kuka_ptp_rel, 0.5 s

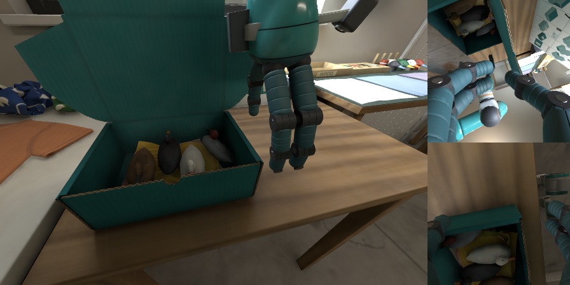R joints 87 53 -68 127 84 -99 -80, 352 -131 123, -2 -14 -99, -99 13 0, 112, tips 0 -66 146, 12 63 147, -12 63 147. L joints 108 96 -90 112 -31 52 -2, 451 192 295, 9 -76 -64, 92 -18 34, 14, tips 0 16 145, 12 -15 147, -12 -15 147. Torso joints 445. Base. Head -12 38. Camera 189 -18 238, 77 -16 -61, -21 -98 0

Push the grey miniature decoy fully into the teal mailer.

R: PTP_REL {A1 1.56, A2 -4.50, A3 -2.52, A4 -1.73, A5 -1.09, A6 -0.47, A7 -1.22}
R: GRIP(111.7)
L: PTP_REL {A1 -4.78, A2 -4.86, A3 0.92, A4 -7.85, A5 14.72, A6 2.86, A7 -1.08}
L: GRIP(13.2)
